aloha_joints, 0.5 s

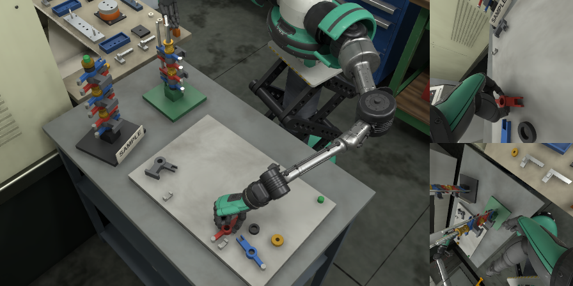R joints 1 76 30 119 122 -81 105, 403 -236 247, -2 99 -17, 40 -15 -90, 96, tips 15 -12 123, 21 106 124, 4 106 125, -13 107 122, -28 104 102. L joints 95 68 -97 70 115 -45 -66, 618 455 35, 25 22 -94, -64 76 1, 14, tips 15 -25 125, 15 -65 125, 7 -43 66, -10 -40 59, -21 -40 53. Torso joints 229. Base. Camera 918 925 1079, -31 -55 -77, -86 50 -1
[1.661, 1.186, -1.686, 1.216, 1.999, -0.778, -1.149, 0.15, 0.015, -0.025, 0.125, 0.015, -0.065, 0.125, 0.007, -0.043, 0.066, -0.010, -0.040, 0.059, -0.021, -0.040, 0.053, 0.012, 1.330, 0.517, 2.080, 2.121, -1.416, 1.834, 1.00, 0.015, -0.012, 0.123, 0.021, 0.106, 0.124, 0.004, 0.106, 0.125, -0.013, 0.107, 0.122, -0.028, 0.104, 0.102, 0.229, 0.000, 0.000, 0.000]

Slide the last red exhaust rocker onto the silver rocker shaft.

[1.702, 1.202, -1.681, 1.252, 1.949, -0.807, -1.078, 0.00, 0.016, -0.031, 0.123, 0.016, -0.058, 0.123, 0.007, -0.045, 0.064, -0.011, -0.043, 0.057, -0.021, -0.042, 0.052, 0.011, 1.326, 0.520, 2.081, 2.120, -1.419, 1.834, 1.00, 0.015, -0.012, 0.123, 0.021, 0.106, 0.124, 0.004, 0.106, 0.125, -0.013, 0.107, 0.122, -0.028, 0.104, 0.102, 0.229, 0.000, 0.000, 0.000]
